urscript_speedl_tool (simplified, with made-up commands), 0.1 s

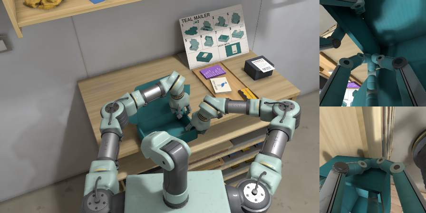R 108 1031 932, -22 93 30, -24 25 -94, 4, tips 0 -10 143, 6 -3 143, -11 7 145. L 57 974 999, 16 96 24, -86 25 -43, 0, tips 0 5 145, 5 -7 146, -7 -6 147. Base. Camera 1061, -4 68 73, 100 5 0

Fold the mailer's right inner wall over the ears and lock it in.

right: speedl(in_tool([0.006, -0.008, 0.007, -0.10, -0.08, -0.31]), a=5)
right: rq_move(210)
right: set_thumb([0.000, 0.000, 0.000])
right: set_index([0.000, 0.000, 0.000])
right: set_middle([0.000, 0.000, 0.000])
left: speedl(in_tool([0.025, 0.036, -0.120, 0.00, 0.00, 0.00]), a=5)
left: rq_move(255)
left: set_thumb([0.000, 0.027, 0.004])
left: set_index([0.035, -0.017, 0.002])
left: set_middle([-0.028, -0.012, 0.010])
set_base([0.000, 0.000, 0.00])
